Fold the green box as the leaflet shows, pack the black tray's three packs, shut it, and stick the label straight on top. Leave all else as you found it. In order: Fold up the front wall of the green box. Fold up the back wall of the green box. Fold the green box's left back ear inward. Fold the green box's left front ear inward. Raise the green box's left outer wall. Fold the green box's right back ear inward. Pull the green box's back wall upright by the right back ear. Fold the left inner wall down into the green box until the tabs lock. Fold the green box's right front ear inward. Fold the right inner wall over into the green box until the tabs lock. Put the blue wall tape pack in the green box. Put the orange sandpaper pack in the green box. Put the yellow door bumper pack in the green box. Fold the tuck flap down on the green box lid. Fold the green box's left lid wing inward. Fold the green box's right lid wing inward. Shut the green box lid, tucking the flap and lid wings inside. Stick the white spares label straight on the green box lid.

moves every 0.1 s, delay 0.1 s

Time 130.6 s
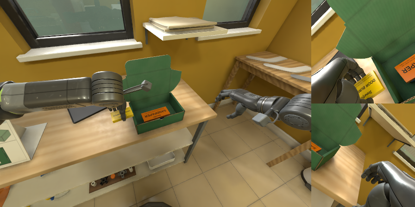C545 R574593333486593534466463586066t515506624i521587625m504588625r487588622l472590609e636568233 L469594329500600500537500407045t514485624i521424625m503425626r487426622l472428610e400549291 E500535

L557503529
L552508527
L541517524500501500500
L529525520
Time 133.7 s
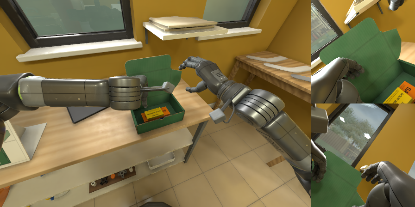C546 R528560339457558570470418549066t515506624i521587625m504588625r487588622l472590609e614595263 L487577340514589544497545411080t515501625i521406625m503406626r487405622l473408608e400545290 E500535

L469463488533528496500m501499499
L469465489531527496500
L474471491526522497500
L482480494518516498500
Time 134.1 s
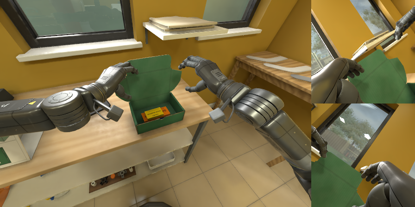C545 R528560339457558570470418549066t515506624i521587625m504588625r487588622l472590609e615595264 L477563337536566566474575439081t515501625i521405625m504405625r487404621l472404606e379551272 E500535

L492490497510509499500
hold
hold
L500499500
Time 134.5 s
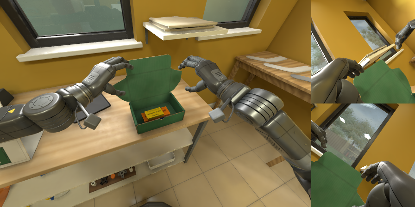C545 R528560340457558570470418549066t515506624i521587625m504588625r487588622l472590609e614595264 L474560336544557569469582452081t515501625i521405625m504405625r487404621l472404606e372556261 E500535

hold
hold
hold
L501499499
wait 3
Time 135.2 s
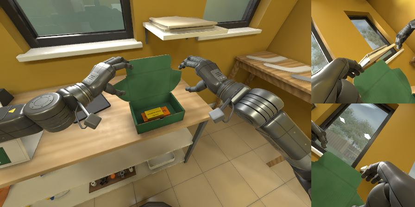C545 R528560340457558570470418549066t515506624i521587625m504588625r487588622l472590609e615595264 L474560336544557569469582452081t515501625i521405625m504405625r487404621l472404606e372556262 E500535

B499497503
B498487513
B496473527
B494459541
B492448551
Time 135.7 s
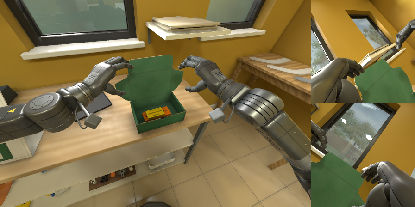C546 R529560339457558570470418549066t515506624i521587625m504588625r487588622l472590609e619595264 L475560336545557569470582452081t515501625i521405625m504405625r487404621l472404606e376555259 E500535

B492441558
B492437563
B492438562
B492442558
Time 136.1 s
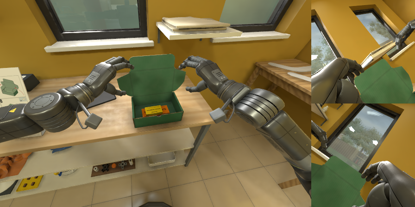C545 R528560340457558570470418549066t515506624i521587625m504588625r487588622l472590609e616596266 L474560336544557569469582452081t515501625i521405625m504405625r487404621l472404606e374556259 E500535

B493450549
B494462539
B496475526
B498489511
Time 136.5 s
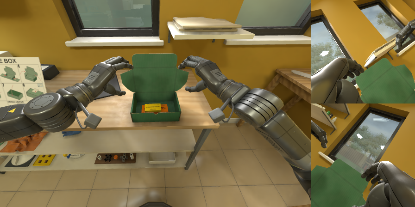C545 R528560340457557570470418549066t515506624i521587625m504588625r487588622l472590609e613596264 L474560336544557569469582452081t515501625i521405625m504405625r487404621l472404606e371556262 E500535

hold
hold
hold
hold
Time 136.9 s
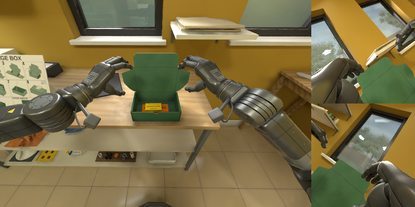C546 R528560340457558570470418549066t515506624i521587625m504588625r487588622l472590609e615595264 L474560336544557569470582452081t515501625i521405625m504405625r487404621l472404606e372556261 E500535

hold
hold
hold
hold
